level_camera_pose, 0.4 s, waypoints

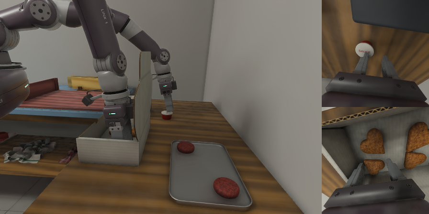R -93 255 445, 14 99 -1, 6 0 100, 64. L 50 242 761, 22 97 -3, 7 1 100, 40. Base. Camera 284, 1 30 95, 100 -4 0
R477564361514599499506500600064 L513561440522597497507501600040 B500500500

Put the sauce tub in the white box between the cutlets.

R475545356514599499507500600064 L510554435516599499506500600067 B500500501
